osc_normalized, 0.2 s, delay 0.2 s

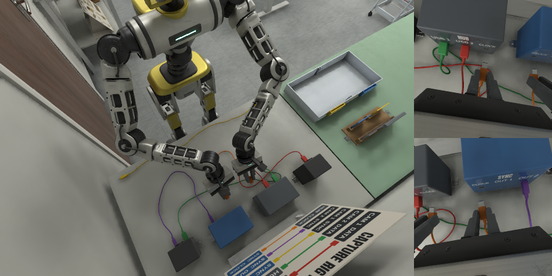R 559 -121 58, 49 4 -87, 8 -100 0, 16. L 559 3 59, 49 -4 -87, -10 -99 -2, 16. Base. Camera 643 -234 926, -36 19 -91, 53 85 -3

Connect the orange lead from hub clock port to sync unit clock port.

[0.004, 0.001, 0.000, 0.000, 0.000, 0.000, 1.00, 0.006, -0.001, -0.005, 0.000, 0.000, 0.000, 1.00, 0.000, 0.000, 0.000]
